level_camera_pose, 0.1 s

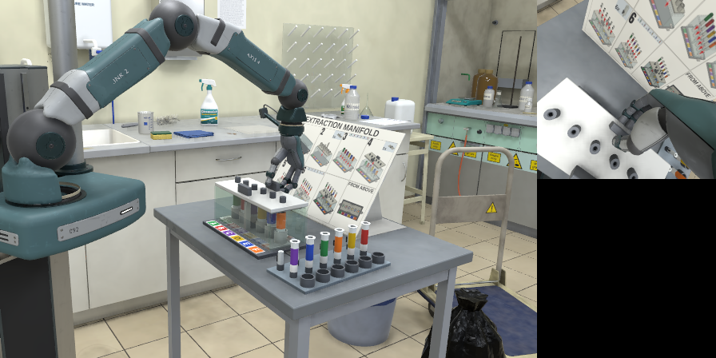R 26 338 1264, -51 79 -33, 67 61 43, 23, tips 15 27 124, 24 64 125, 6 65 125. Base. Camera 464, 1 25 97, 100 -3 0
R506585566449579467567561543023t500500500i500500500m500500500 B500500500

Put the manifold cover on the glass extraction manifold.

R506585566449579467567561543025t500498500i500502500m500503500
